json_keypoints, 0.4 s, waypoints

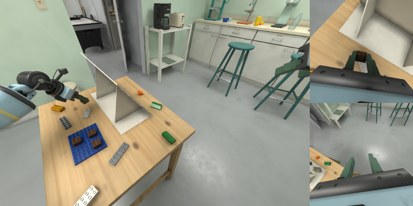R 536 -324 339, 73 -11 -68, -14 -99 0, 42. L 667 438 84, 52 -24 -82, -41 -91 0, 30. Base. Camera 227 8 479, 74 7 -67, 9 -100 0
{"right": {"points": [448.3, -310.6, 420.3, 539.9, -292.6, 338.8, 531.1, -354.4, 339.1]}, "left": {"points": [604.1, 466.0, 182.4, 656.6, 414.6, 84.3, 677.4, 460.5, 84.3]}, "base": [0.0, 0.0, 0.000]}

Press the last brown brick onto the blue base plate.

{"right": {"points": [448.0, -310.6, 420.2, 539.6, -292.6, 338.7, 530.8, -354.5, 339.0]}, "left": {"points": [512.7, 374.3, 181.6, 555.6, 317.0, 83.1, 579.5, 349.9, 82.8]}, "base": [0.0, -0.1, 0.000]}
